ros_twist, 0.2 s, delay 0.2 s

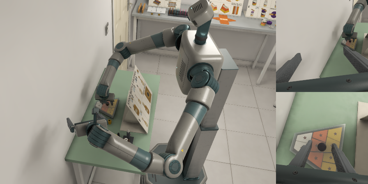R 571 -175 56, -9 -45 -89, -98 18 0, 60. L 669 324 459, 34 -81 -48, -94 -32 -12, 128. Base. Camera 522 1122 1350, -10 -73 -67, -99 9 5

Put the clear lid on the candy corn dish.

right_twist: {linear: {x: 0.016, y: 0.085, z: 0.145}, angular: {x: 0.00, y: 0.00, z: 0.00}}
right_gripper: {position: 0.066}
left_twist: {linear: {x: 0.000, y: 0.000, z: 0.000}, angular: {x: 0.00, y: 0.00, z: 0.00}}
left_gripper: {position: 0.128}
cmd_vel: {linear: {x: 0.000, y: 0.000}, angular: {z: 0.00}}
